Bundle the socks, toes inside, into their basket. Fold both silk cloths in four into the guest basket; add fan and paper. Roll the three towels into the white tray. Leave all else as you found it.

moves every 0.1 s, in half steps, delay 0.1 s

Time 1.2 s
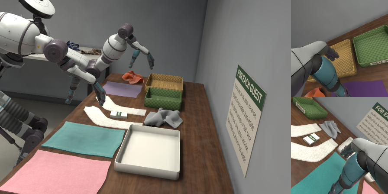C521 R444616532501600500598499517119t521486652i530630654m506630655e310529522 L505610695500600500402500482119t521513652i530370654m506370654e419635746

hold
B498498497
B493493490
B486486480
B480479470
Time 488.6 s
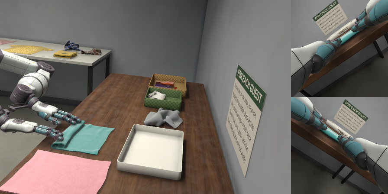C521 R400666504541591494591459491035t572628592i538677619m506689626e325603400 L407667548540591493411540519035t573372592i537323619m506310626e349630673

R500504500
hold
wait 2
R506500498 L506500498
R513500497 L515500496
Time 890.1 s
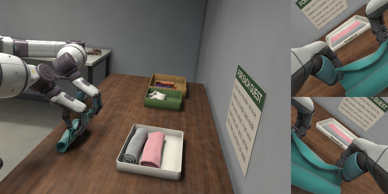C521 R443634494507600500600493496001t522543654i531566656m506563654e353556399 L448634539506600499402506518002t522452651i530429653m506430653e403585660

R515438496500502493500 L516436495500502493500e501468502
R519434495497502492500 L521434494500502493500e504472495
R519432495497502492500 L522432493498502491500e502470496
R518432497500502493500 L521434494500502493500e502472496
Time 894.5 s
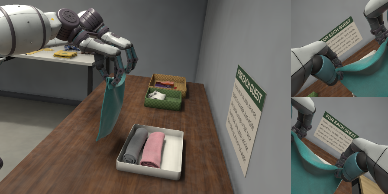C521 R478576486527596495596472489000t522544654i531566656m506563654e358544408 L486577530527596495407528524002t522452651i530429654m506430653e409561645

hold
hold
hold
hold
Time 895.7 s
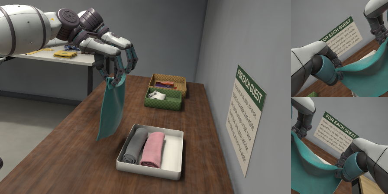C521 R478576486527596495596472489000t522544654i531566656m506563654e358544408 L486577530527596495407528524002t522452651i530429654m506430653e409561645

hold
hold
hold
hold
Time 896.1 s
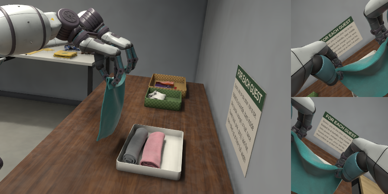C521 R478576486527596495596472489000t522544654i531566656m506563654e358544408 L486577530527596495407528524002t522452651i530429654m506430653e409561645

hold
hold
hold
hold
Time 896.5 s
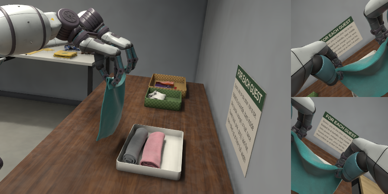C521 R478576486527596495596472489000t522544654i531566656m506563654e358544408 L486577530527596495407528524002t522452651i530429654m506430653e409561645

hold
R509516498 L509516498
R520532497499500498500 L520532497500500497500
R528544494 L529544495
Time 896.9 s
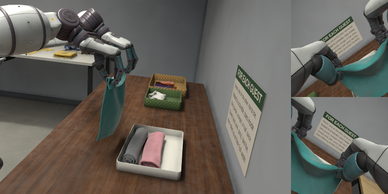C521 R479578486527596495595472489000t522544654i531566656m506563654e359545408 L487578530527596495407528524002t522452651i530429654m506430653e409563645

R524544495500500497500 L525544496500500497500
R500544500501500494500 L499544498499500496500e499522511
R471548505e488520481 L471546505e494522525
R453542508499500496500e481512479 L453542508499500496500e490520530
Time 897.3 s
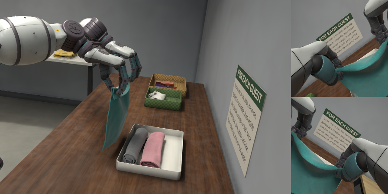C521 R483586485529596495595471489000t522544654i531566656m506563654e361549407 L491587529529596495408529524002t522451651i530429654m506430653e410567645

R450534510 L452534509e489518529
R452532509 L452532509e489514526
R453532508 L454532510e490510523
R453532508 L453532508
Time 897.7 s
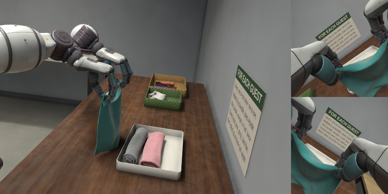C521 R473593487531595494594468489000t522544654i531566656m506563654e357551403 L481594531531595494408532524002t522451651i530429654m506430653e407570651

R453532508 L453532508
R454534510500500503500 L453536508500500503500
R456538508 L458538507
R460540508500500503500e490508490 L460540508501500504500
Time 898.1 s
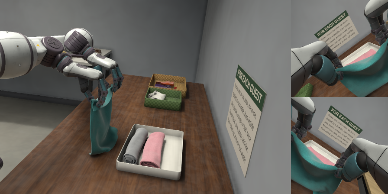C521 R462601489530595494594469489000t522544654i531566656m506563654e353556399 L470602533531595494408531524002t522451651i530429654m506430653e405575656

R460542508 L460540508
R460540508501500504500 L460540508e493510513
R459538506 L460540508501500502500
R459538506 L460540508502500503500
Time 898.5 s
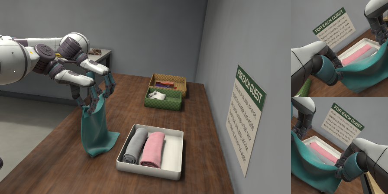C521 R454610491529596495595471489000t522544654i531566656m506563654e351558397 L462610535530595495408530524002t522451651i530429654m506430653e404578659

R459540509500500503500 L459542506
R460540508 L459540506500500503500
R460542508501500504500e492512493 L459540509501500504500e493514510
R459542506502500506500e492510493 L460542508502500506500e494512509
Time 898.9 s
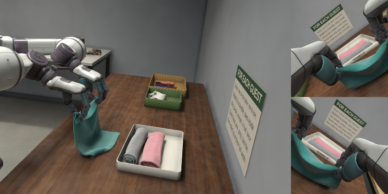C521 R446618492528596495595472489000t522544654i531566656m506563654e350562396 L454618536528596495407528524002t522452651i530429654m506430653e402582661

R459542509500500507500e495512494 L459542506502500506500e494512509
R459544506500500507500e498514497 L460544508500500507500
R459544509500500507500 L459544509502500509500e494518509
R460544508502500509500 L459546509502500509500e495516506
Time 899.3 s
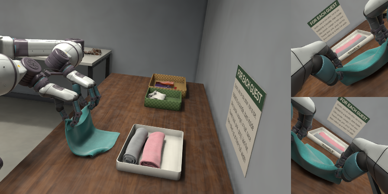C521 R438625493524597496596475489000t522544654i531566656m506563654e349564395 L446626538525597495406525524002t522452651i530429654m506430653e401584663

R459538509502500509500 L459538506500500507500e494510505
R456548506502500509500 L458548507502500509500
R459542509500500507500 L459542506502500509500
R456540508502500509500 L456540508503500510500
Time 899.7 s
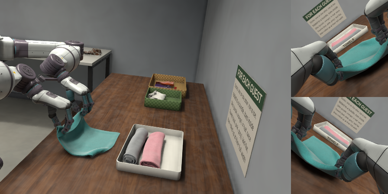C521 R428635495518598497598481488000t522544654i531566656m506563654e349568394 L437636540519598496405519525002t522452651i530429653m506430653e400589664

R452534509501500512500 L452536509504500512500m500502500
R449532509503500513500 L449532509503500513500e496508505
R449532509503500513500 L449530509503500513500e496506505
R455524507503500513500 L454524510503500513500t500493498i500507498e496504505
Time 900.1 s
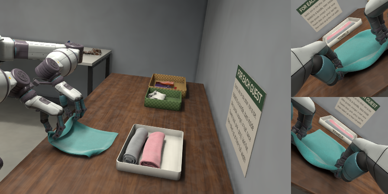C521 R419642497512599498599488488000t522544654i531566656m506563654e349570393 L428643541512599498404512525002t522452651i530429653m506430653e399592665

R460516508503500513500 L459516506503500513500e498506501
R463510508503500513500 L464512505503500513500m500502499e500502503
R465510507503500513500 L466510506501500512500e498500501
R477506503 L478506504
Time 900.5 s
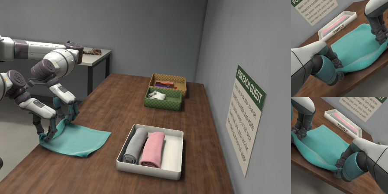C521 R410646499503600500599496488000t522544654i531565656m506563654e348571393 L419647543503600499403503525002t522452652i530429654m506430653e399593666

L491500502502502503500
hold
hold
hold
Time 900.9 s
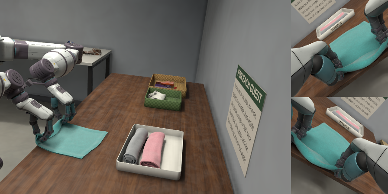C521 R407647499500600500599500488000t522543654i531565656m506563654e348571393 L416647543500600501403500526002t522452652i530429654m506431653e399592666

hold
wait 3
R500500500500500503500t501516495i498487496m500498499 L500500500498500501500t500493498
R500498500501500504500t500506497i499498498m499506500 L500498500500500503500t500501500i499499500m500495501
R503494500501500504500t499492499i499514500m500513500 L502494499501498504500t499513501i500488501m500486501
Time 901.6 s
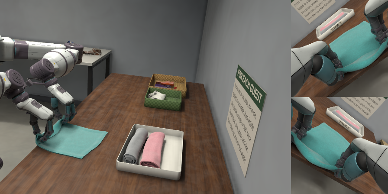C521 R407647499499600500599501488000t522543654i531565656m506563654e348571393 L416647543500600500403500526002t522452652i530429654m506431653e399592666

R503490500501500504500t500486499i500522499m500519500 L502490499501500504500t499519501i500483501m500484501
R503488500t500484500i500524498 L502488499t499519501i500484501m500486501
R503488498t500489500i500515499m500514501 L503488500t500511500i500492500
R503488498t500496500i500505500 L503488500t500504500
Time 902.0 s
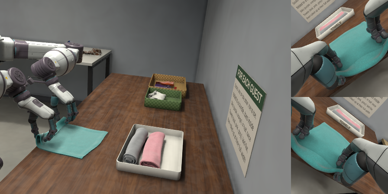C521 R408645499497600501599504488034t521529653i530586654m506582654e347569393 L416645543497600501403497526037t521471653i530413655m506414655e399591666

R502488499 L503488500m500499500
R503488500 L504488499
R503488500 L504488499
R504488499 L504488499
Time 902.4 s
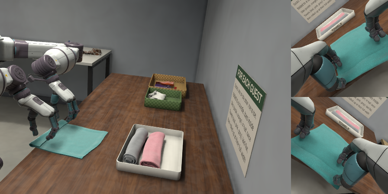C521 R408642499497600501599503488041t521527653i530588655m506588655e347568393 L417643543497600501403497526040t521473653i530412654m506412655e399590666

R504488499 L506488498
R506488498 L506488498
R506488498500502500500 L506488498
R503488498e498486504 L507488500500502500500
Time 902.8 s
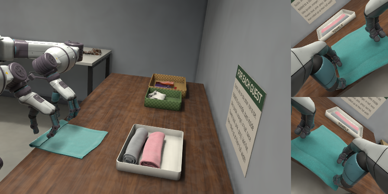C521 R409640499497600501599504488041t521527653i530588655m506588655e347567393 L418640543497600501403497526040t521473653i530412654m506412655e400589665

R504488499 L509488498
R504488499 L507488500
R504490499500502500500 L506490498
hold
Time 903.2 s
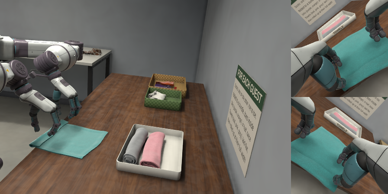C521 R410637498496600501599504487041t521527653i530588655m506588655e347565393 L419638543497600501404497526040t521473653i530412654m506412655e399587665

R502498499 L502496499
hold
hold
hold
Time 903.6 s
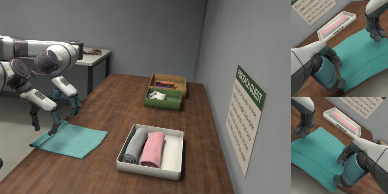C521 R410637498497600501599503487041t521527653i530588655m506588655e347565393 L420637542497600501404497526040t521473653i530412654m506412655e400587665

hold
hold
L498500501
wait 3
R524498492500502500500t500497500i500503500m500503500 L528498491500504500500t500503500i500496500m500496499
R548496484500504500500t500494500i500507500m500506500 L555496483t500507500i500493500m500493499e510492487
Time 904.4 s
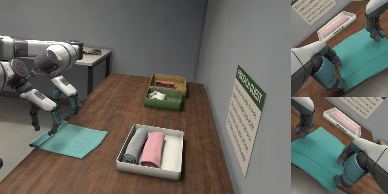C521 R411637498497600501599503487041t521527653i530588655m506588655e347565393 L420637543497600501404497527040t521473653i530412654m506412655e400587665

R564496479500504500500t500491500i500510500m500509500e505496506 L571496478501504502500t500510500i500490500m500490500e514490482
R564496479500504500500t500491500i500509500m500509500 L571496478500506500500t500509500i500491500m500491500e513494480
R564492479500504500500t500493500 L570492477e513498480
R560496479500506500500 L568496481499504498500m500497500e513500480
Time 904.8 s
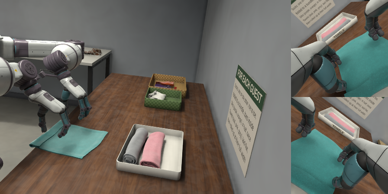C521 R423636494496600501599504484060t521518653i530598655m506598655e349565394 L434636538496600502405496530061t521482653i530401654m506401654e403586661

R558504481499506498500 L567504479499504498500e513504477
R557518482500506497500 L565518480499506498500e511510479
R558524483 L564524481499506498500e512514476
R557524482499504498500 L564524481499504498500e511514479
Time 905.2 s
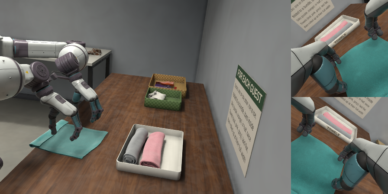C521 R434637490496600501598504480064t521516653i530600655m506600655e351565396 L446637534496600502406496533064t521484653i530400654m506400654e405586657

R555522483499504498500 L563522480499504498500e511512479
R551520484500506497500 L559522482499504498500
R533514490 L537514489
R512506496 L515506496
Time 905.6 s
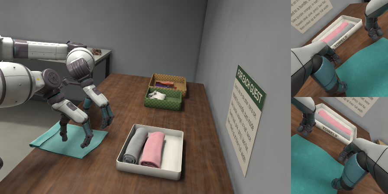C521 R445641487496600501597504477064t521516653i530600655m506600655e355568398 L458642530496600502407496536064t521484653i530400654m506400654e407589652

L500500500
hold
R500500500500500500500
hold
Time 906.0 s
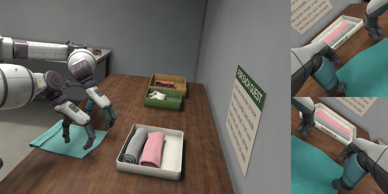C521 R446642486497600501597503476064t521516653i530600655m506600655e355568398 L460643530497600501407497536064t521484653i530400654m506400654e408589651

hold
hold
L500500500
hold
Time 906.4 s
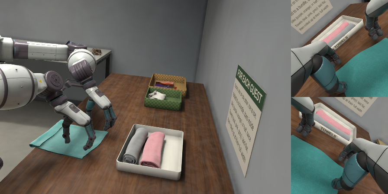C521 R446642486497600501597503476064t521516653i530600655m506600655e355568398 L460643530497600501407497536064t521484653i530400654m506400654e408589651

hold
R501510502 L502512499
R501520502 L502522499
R502528499 L502528499
R502528499 L503526500
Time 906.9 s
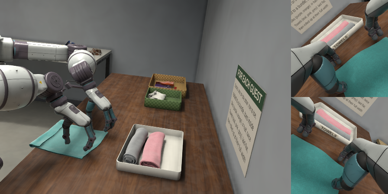C521 R446644486497600501597503476064t521516653i530600655m506600655e356569399 L460645530497600501407497536064t521484653i530400654m506400654e408591651

R500530500e504508502 L501528502
R500528500 L498528501
R500516500 L500518500
R500508500
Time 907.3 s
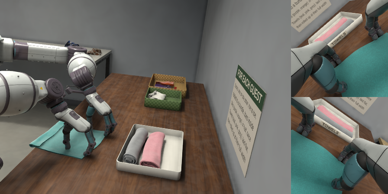C521 R447650486497600501597503476064t521516653i530599655m506600655e357572399 L461651530497600501407497536064t521484653i530400654m506400654e407594651

Ri500501500 L500504500
R500504500
Rt500504500i500498500m500498500 Lt500497500i500502500m500501500
Rt500506500i500495500m500495500 Lt500494500i500505500m500505500
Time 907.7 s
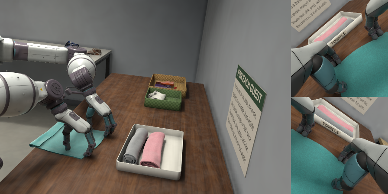C521 R447650486498600501597503476064t521516653i530600655m506600655e357572399 L461651530497600501407497536064t521484653i530400654m506400654e407594651

hold
Rt500505500i500495500m500495500 Lt500495500i500505500m500505500
Rt500504500i500495500m500495500 Lt500496500i500505500m500505500
Rt500504500
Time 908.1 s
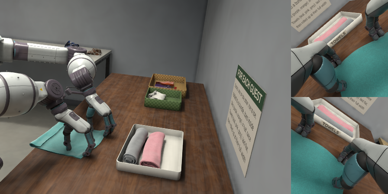C521 R447650486498600501597503476055t521520653i530596655m506595655e357572399 L461651530497600501407497536055t521479653i530403654m506404654e407594651

Rt500504499i500496499 Lt500501500i500500501m500499500
Rt501517497i500489498m500494498 Lt501489498i500507499m500503499
Rt502527494i500483496m500491497 Lt502477495i500515497m500507498
Rt502521496i500487498m500492498 Lt503470493i500520496m500511498
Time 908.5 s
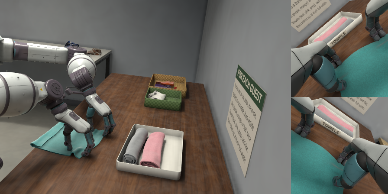C521 R447651486497600501597503476037t522531652i530587653m506589654e357572399 L461651530497600501407497536045t521474652i530408654m506408654e407594651

Rt501508499i500494500m500495500 Lt502479495m500509498
Rt499496502i500500501 Lt500494500i500505500m500506500
Rt499493502i500502501m500498501 Lt499505503i500499501
Rt499493502i500502501 Lt498508504i500498502m500501502
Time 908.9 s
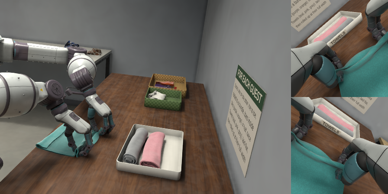C521 R447651486497600501597503476015t523545650i530577652m506582653e357572399 L461652530497600501407497536010t524451648i530423652m506418652e407594651

Rt499495502 Lm500501501
Rt500495502i500502501m500499501 Lt499506502m500501501
Lm500502500
Rt500497501
Lt500503501i500499501
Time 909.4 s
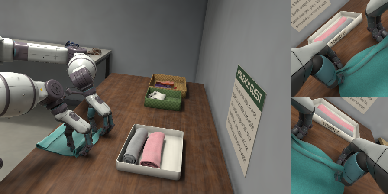C521 R447651486497600501597503476023t522537652i530580654m506581654e357572399 L461651530497600501407497536019t522460652i530421654m506421654e407594651

Lt500503501m500500501
hold
Rt500498501i500500501
Lm500501500
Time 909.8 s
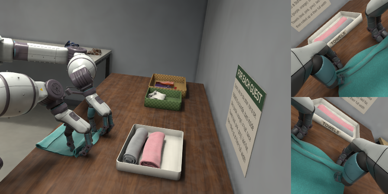C521 R447651486497600501597503476024t522537653i530580655m506581654e357572399 L461651530497600501407497536020t522462653i530421654m506421654e407594651

hold
Ri500499500m500499500 Lt500506501i500495500m500496500
Rt500499500 Lt500515501i500486501m500486501
Lt500520500i500482500m500483500
Rm500499500 Lt500519500i500482500m500484500
Lt500514500i500486500m500490500
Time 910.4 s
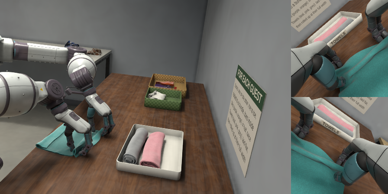C521 R447650486497600501597503476023t522537653i530580655m506580654e357572399 L460651530497600501407497536042t521473653i530411655m506410655e407594651

Lt500509500i500490500m500493500
Lt500506500m500495500
hold
Lt500501500
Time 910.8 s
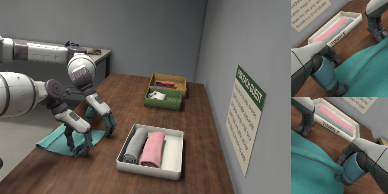C521 R447651486497600501597503476023t522537653i530580655m506579654e357572399 L460651530497600501407497536069t521488653i530397654m506399654e407594651

Lt500499500i499500500
Lt500498500i500501500m500499500
Lt500497500m500499500
Lt500496500i500502500m500501500
Lt500496500i500503500
Lt500496500i500504500
Lt500497500m500501500
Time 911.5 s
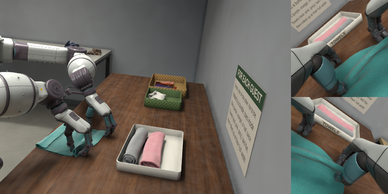C521 R447651486497600501597503476023t522537653i530580655m506579654e357572399 L461651530497600501407497536066t521485653i530397654m506399654e407594651

Li500504500m500501500
Lt500498500
Lm500501500
hold
L500502500t500498500i500503500m500501500
L502496499t500496500i500505500m500505500
L502490499t500493500i500508500m500508500e501486502
L504484499t500490500i500510500m500510500
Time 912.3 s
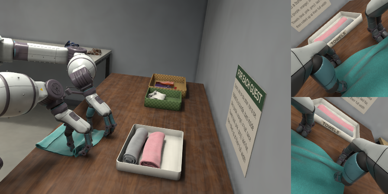C521 R447651486497600501597503476023t522537653i530580655m506579654e357572399 L461651530497600501407497536056t522480653i530404654m506403654e407593651

L503482500t500496500i500503500m500501500
L502490499t501485497i500510498m500504499
Lt500502500i500501500m500501500
Lt499500500i500503500m500504500
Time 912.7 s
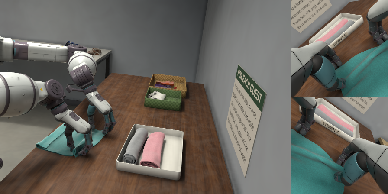C521 R447651486497600501597503476023t522537653i530580655m506579654e357572399 L461648530497600501407497536037t522468652i530414654m506409654e408592651

L500500500t499503501i500499501m500504500
Lt500491499i500505500m500502500
Lt500501500i500500501
Lt500498500i500501500m500501500
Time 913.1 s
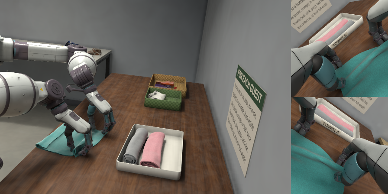C521 R447651486497600501597503476023t522537653i530580655m506579654e357572399 L461648530497600501407497536033t521467652i530416654m506413654e408592651

Lt500504501i500498500
L498502501499502498500t500501501
L491504502498502494500t500499500i500501500m500499500
L482508503497500490500t500499500i500500501m500500501
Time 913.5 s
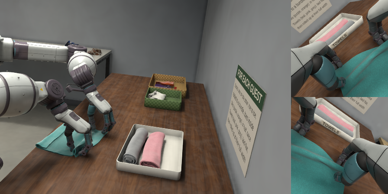C521 R447651486497600501597503476023t522536653i530580655m506579654e357572399 L461648530498600501407498537036t521470653i530414654m506414654e407592652

L485514504498498491500i500500501
L492518503t500501500i500499500
L500514500m500501500
hold
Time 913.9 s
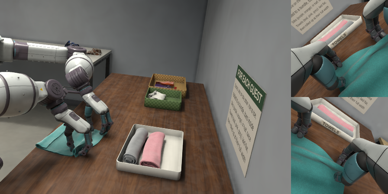C521 R447651486497600501597503476023t522536653i530580655m506579654e357572399 L459651530503600500407503536035t521469653i530415655m506414655e406594653

hold
hold
Rt500502500i500498500m500499500 Lt500497500i500504500m500504500
Rt500507499i500495499m500497500 Lt500496500i500505500m500505500
Rt501511498i500492498m500496499 Li500505500m500505500
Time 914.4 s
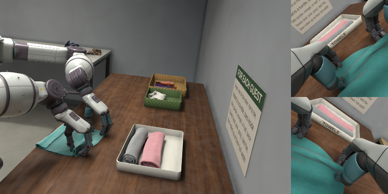C521 R447651486497600501597503476020t522538653i530578654m506578654e357572399 L459651530503600500407502536031t521468653i530417655m506417655e406594653

Rt501511497i500492498m500496499 Lt500496500i500505500m500506500
Rt501509498m500496499 Lt500496500i500505500m500505500
Ri500496499 Lt500496500i500505500m500506500
Lt500496500i500506500m500506500
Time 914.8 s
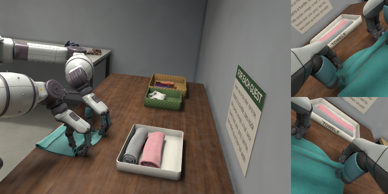C521 R447651486497600501597503476006t523547651i530572653m506574653e357572399 L459651530503600500407502536022t521465653i530422655m506422655e406594653

Rt500505499i500496499m500498500 Lt500496500i500506500m500506500
Rm500497500 Lt500496500i500506500m500506500
Ri499495499 Lt500495500i500506500m500506500
Rt500506498m500497499 Lt500495500i500506500m500506500
